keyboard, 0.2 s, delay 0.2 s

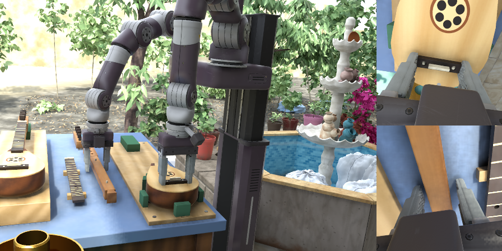R -269 428 1164, 0 100 0, -92 0 -38, 50. L -6 359 930, 0 100 0, 93 0 36, 63. Base. Camera 445, 2 22 97, 100 -8 0

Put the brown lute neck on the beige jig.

R> x31 L> z12
